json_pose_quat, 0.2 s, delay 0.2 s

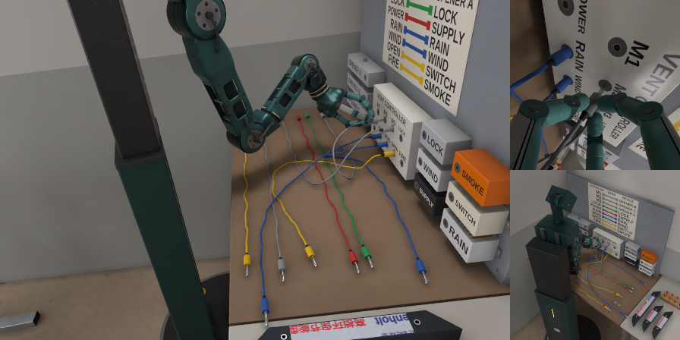R 525 -19 139, 69 -61 -40, 18 -39 91, 13, tips 0 -16 152, 10 6 151, -13 8 152. Base. Camera -55 -872 605, 21 83 -52, 94 -31 -11
{"arm": {"position": [0.525, -0.019, 0.139], "rotation": [0.480, 0.788, 0.276, 0.268], "gripper": 0.013, "thumb": [0.000, -0.016, 0.152], "index": [0.010, 0.006, 0.151], "middle": [-0.013, 0.008, 0.152]}, "base": [0.000, 0.000, 0.000]}

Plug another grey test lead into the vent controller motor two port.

{"arm": {"position": [0.527, -0.019, 0.139], "gripper": 0.009, "thumb": [0.000, -0.014, 0.151], "middle": [-0.011, 0.006, 0.150]}}
